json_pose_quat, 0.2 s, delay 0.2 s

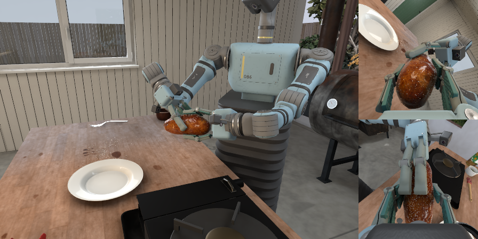R 501 -146 186, 32 73 -60, 94 -20 26, 62. L 501 -141 187, -15 -96 -23, -49 -12 86, 62. Camera 1137 119 457, -85 -40 -35, -42 91 0
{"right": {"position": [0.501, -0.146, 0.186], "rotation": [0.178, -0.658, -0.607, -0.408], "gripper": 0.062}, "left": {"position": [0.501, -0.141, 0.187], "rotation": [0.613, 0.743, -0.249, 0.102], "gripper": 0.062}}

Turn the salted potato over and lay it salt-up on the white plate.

{"right": {"position": [0.500, -0.145, 0.186], "rotation": [0.178, -0.660, -0.605, -0.408], "gripper": 0.054}, "left": {"position": [0.503, -0.139, 0.190], "rotation": [0.616, 0.742, -0.245, 0.104], "gripper": 0.102}}
